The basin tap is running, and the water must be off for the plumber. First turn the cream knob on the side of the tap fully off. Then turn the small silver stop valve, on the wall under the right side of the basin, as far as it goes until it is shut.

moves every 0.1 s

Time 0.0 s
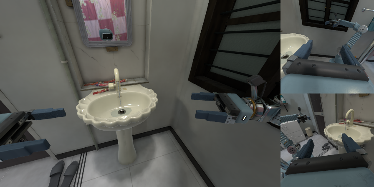C530 R546551318405511528528495596094e582555225 L443551292595507529529505404094e413549199

R500499500 L500499500
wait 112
L500501513501498504500
L499504528502496508500
L499508543503493512500
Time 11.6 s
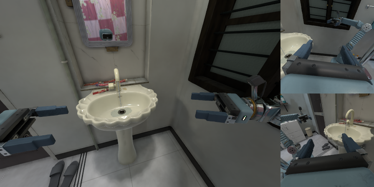C530 R546551318405511528528495596094e582555226 L443552300594514532532508405094e413546206

L498510551504491514500
L497510556505491516500
L496510557504491516500
L496511556504490516500
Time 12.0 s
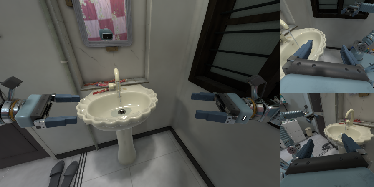C530 R546551318405511528528495596094e581555225 L442556319586529543538520410094e413543217

L496511556504490516500
L495511557505491517500
L495512557505491517500
L495512556505492517500
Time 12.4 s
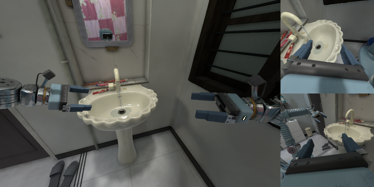C530 R546551318405511528528495596094e581555225 L440561342571545554542534416094e415541233

L494511555506493517494
L494510555507494517500
L494510556508494517492
L494509556508495516500
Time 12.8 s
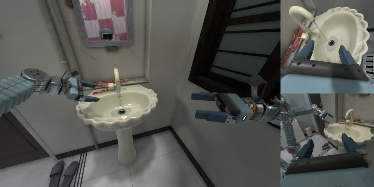C530 R546551318405511528528495596094e581555225 L437566365554555563539551423082e418542249

L494509555509496516494
L493509555510497516500
L493508555511497516494
L494506552510497514500
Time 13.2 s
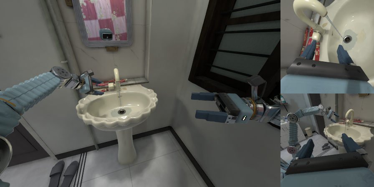C530 R546551318405511528528495596094e581555225 L434571388539557572528567431070e422546267

L495505547509498512500
L496504538507498510500
L496503528506498507500
L498500515504499504500
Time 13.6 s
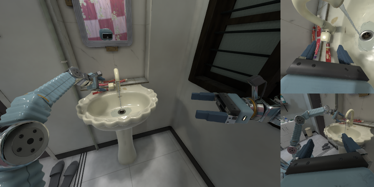C530 R546551318405511528528495596094e581555225 L433573404529555578519577439070e426552279

hold
hold
hold
hold
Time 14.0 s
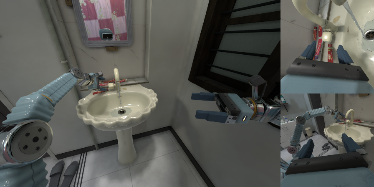C530 R546551318405511528528495596094e581555225 L432573406528554579518578440070e426553281

hold
L499497498
hold
L499497499
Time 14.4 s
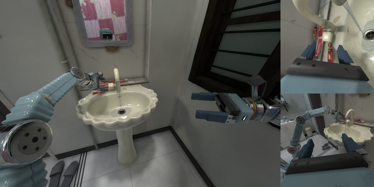C530 R546551318405511528528495596094e581555225 L432573405528554579519578440070e426553280

hold
hold
hold
hold
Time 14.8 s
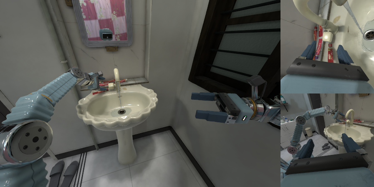C530 R546551318405511528528495596094e581555225 L432573405528554579519578440070e426553281

hold
hold
hold
hold
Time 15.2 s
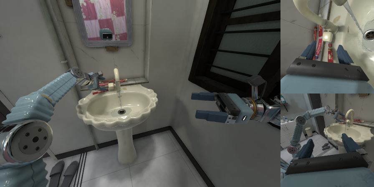C530 R546551318405511528528495596094e581555225 L432573405528554579519578440070e426553281

hold
hold
hold
hold
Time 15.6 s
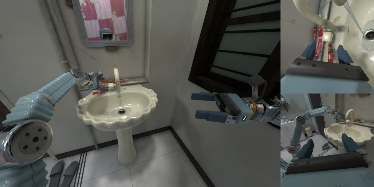C530 R546551318405511528528495596094e581555225 L432573405528554579519578440070e426553281

hold
hold
hold
hold
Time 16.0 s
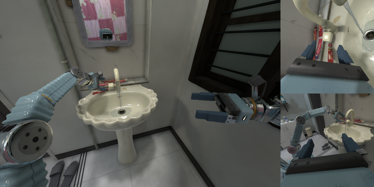C530 R546551318405511528528495596094e581555225 L432573405528554579519578440070e426553281

hold
hold
hold
hold
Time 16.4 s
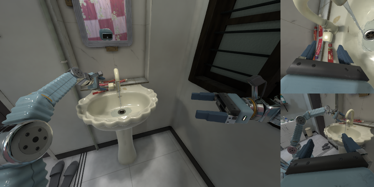C530 R546551318405511528528495596094e581555225 L432573405528554579519578440070e426553281

hold
hold
hold
hold
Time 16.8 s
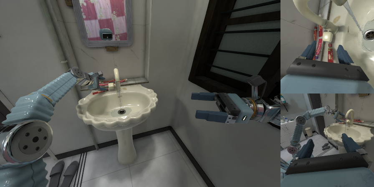C530 R546551318405511528528495596094e581555225 L432573405528554579519578440070e426553281

hold
hold
hold
hold
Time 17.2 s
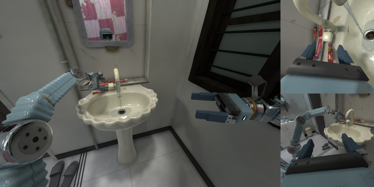C530 R546551318405511528528495596094e581555225 L432573405528554579519578440070e426553281

hold
hold
hold
hold
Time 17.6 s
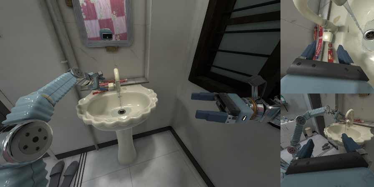C530 R546551318405511528528495596094e581555225 L432573405528554579519578440070e426553281

hold
hold
hold
hold
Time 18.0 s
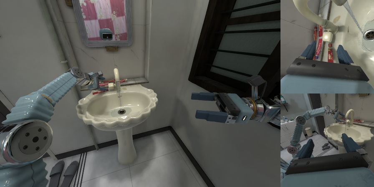C530 R546551318405511528528495596094e581555225 L432573405528554579519578440070e426553281

hold
hold
hold
hold
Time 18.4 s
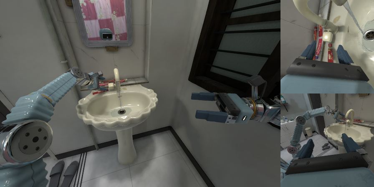C530 R546551318405511528528495596094e581555225 L432573405528554579519578440070e426553281

hold
hold
hold
hold
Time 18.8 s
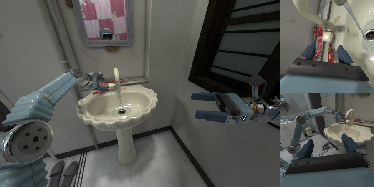C530 R546551318405511528528495596094e581555225 L432573405528554579519578440070e426553281

L503505508499500500497
L507512518499499499495
L511519526499499499500
L512519528500499499496
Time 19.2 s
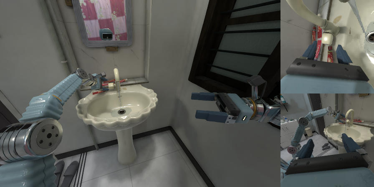C530 R546551318405511528528495596094e581555225 L435578412528555579520577439065e428558287

L510518527
L508515523500500500497
L505510515
L504505509
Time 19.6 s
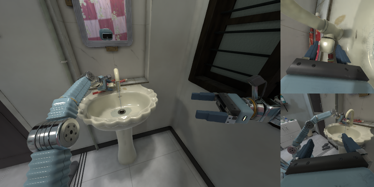C530 R546551318405511528528496596094e581555225 L438585422528556578520576438058e431568298

L501501504
hold
L499499499
L500498498500500500460
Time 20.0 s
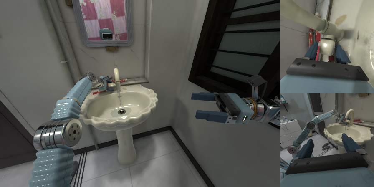C530 R546551318405511528528495596094e581555225 L439585423527556578520577439058e432570299

L500498498500500500460
L499498499500500500460
L500500499500499499490
L500499499501499499490
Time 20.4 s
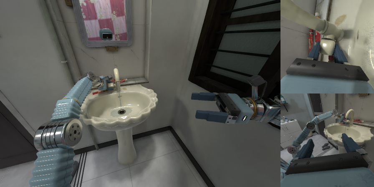C530 R546551318405511528528495596094e581555225 L439585423527556578518577438046e432570299

L500499500506499500490
L500499500512499501500
L499498500516499502500
L499498500518499503500
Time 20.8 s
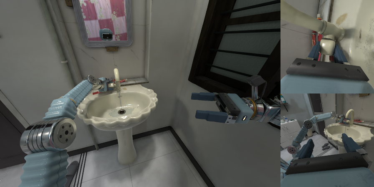C530 R546551318405511528528495596094e581555225 L439585423525546585514585449045e430564294

L499498500519499503500
L499499500519499503500
L500499500516499502500
L500499500512500501511
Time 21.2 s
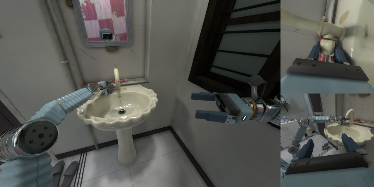C530 R546551318405511528528495596094e581555225 L438584424522526594507596472045e419562289

L500499499507500499500
L499498499503500498500
L499498499
L500499499499500499500
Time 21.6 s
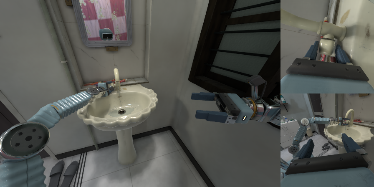C530 R546551318405511528528495596094e581555225 L438584423521520596507597478056e414565288

L500499498493500498500
L499499496487500496500
L499498494483500494500
L499498496483500494500
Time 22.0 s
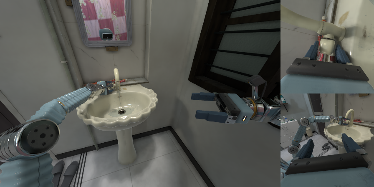C530 R546551318405511528528495596094e581555225 L438585422523533592512593464056e424560289

L500499500485500495500
L501500502487500496500
L501500501492500498500
hold
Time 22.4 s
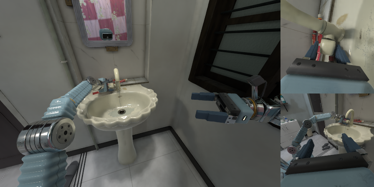C530 R546551318405511528528496596094e581555225 L439585423526547584517584448056e431563294

hold
L499499500500500500460
L499499500500500500460
L499499499500500500460
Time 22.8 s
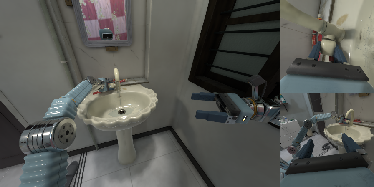C530 R546551318405511528528495596094e581555225 L439585423526547584517584448044e431564294

L499499499500500500490
L499499499501500500490
L499499499504500501490
L499499499508500503500
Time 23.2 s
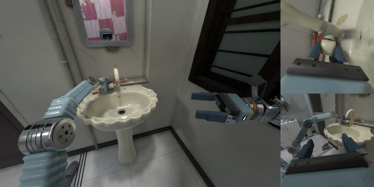C530 R546551318405511528528495596094e581555225 L439585423525546585517585450044e431563293

L499498499512500504500
L499498500513500504500
L499499500514500504500
L499499500514500504500
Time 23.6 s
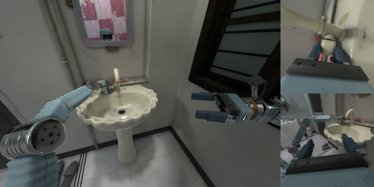C530 R546551318405511528528495596094e581555225 L439584424523531592511593466044e424561290

L500500500512500504500
L499499499509500503513
L499499499
hold
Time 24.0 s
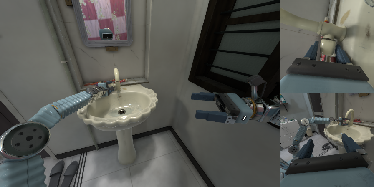C530 R546551318405511528528496596094e581555225 L439584423522520596507597478056e414565288

hold
L500499499499500500500
L500499497494500498500
L499499495488500496500
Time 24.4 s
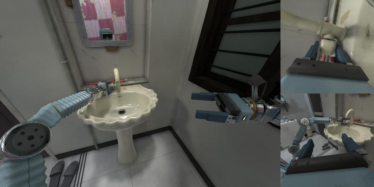C530 R546551318405511528528495596094e581555225 L439584423522522595508597476056e416563288

L499498494484500495500
L499498496483500495500
L500498499484500495500
L501500502486499496500
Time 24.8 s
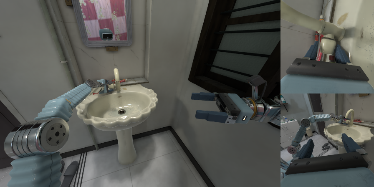C530 R546551318405511528528495596094e581555225 L438584422525541588515588455057e430561291

L501501502491499498500
hold
hold
L499498499500500500460
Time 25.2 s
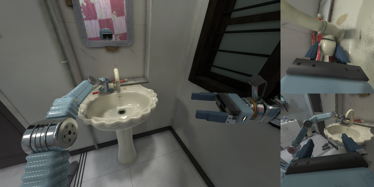C530 R546551318405511528528495596094e581555225 L439585423525548584517584448057e433563294

L499498499500500500460
L499498499500500500460
L499499499500501500490
L500499499500501501490
